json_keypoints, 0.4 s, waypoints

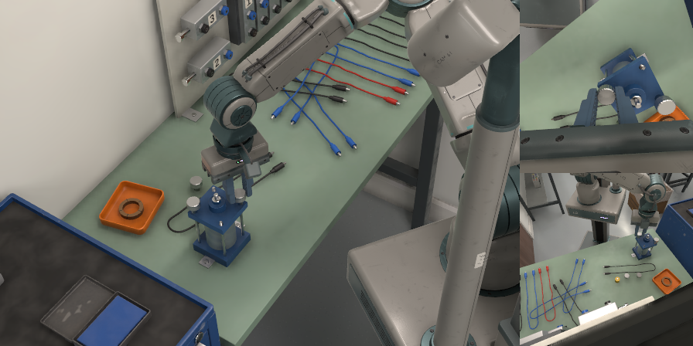R 334 363 144, 0 0 -100, -13 99 0, 23. Base. Camera -678 629 1336, 65 -20 -74, -34 -94 -5
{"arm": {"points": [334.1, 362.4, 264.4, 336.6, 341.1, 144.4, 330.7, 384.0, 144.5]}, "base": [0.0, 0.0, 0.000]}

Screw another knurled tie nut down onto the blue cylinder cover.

{"arm": {"points": [333.6, 363.0, 264.4, 325.3, 355.6, 144.5, 340.8, 368.4, 144.3]}, "base": [-0.1, 0.0, 0.000]}
